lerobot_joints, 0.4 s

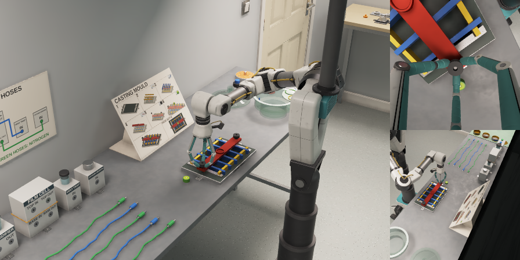R joints 62 34 -82 121 66 -95 -23, 455 -50 62, 0 0 -100, -30 95 0, 22, tips 0 -17 198, 17 7 198, -13 11 198. Torso joints 503. Base. Camera -394 1571 1298, 41 -76 -51, -88 -48 0
{"j1.pos": 62.0, "j2.pos": 33.9, "j3.pos": -82.0, "j4.pos": 120.6, "j5.pos": 65.8, "j6.pos": -94.8, "j7.pos": -23.4, "grip.pos": 13, "thumb_x.pos": 0.0, "thumb_y.pos": -17.0, "thumb_z.pos": 197.6, "index_x.pos": 17.0, "index_y.pos": 6.8, "index_z.pos": 198.1, "middle_x.pos": -13.4, "middle_y.pos": 11.1, "middle_z.pos": 198.2, "t1.pos": 503.4, "forward.pos": 0.0, "left.pos": 0.0, "turn_left.pos": 0.0}

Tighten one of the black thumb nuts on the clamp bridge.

{"j1.pos": 61.3, "j2.pos": 33.9, "j3.pos": -81.1, "j4.pos": 120.9, "j5.pos": 65.5, "j6.pos": -95.4, "j7.pos": -10.2, "grip.pos": 20, "thumb_x.pos": 0.0, "thumb_y.pos": 13.8, "thumb_z.pos": 184.8, "index_x.pos": -26.1, "index_y.pos": -10.1, "index_z.pos": 176.1, "middle_x.pos": 20.8, "middle_y.pos": -20.9, "middle_z.pos": 176.2, "t1.pos": 503.1, "forward.pos": 0.0, "left.pos": 0.1, "turn_left.pos": 0.0}
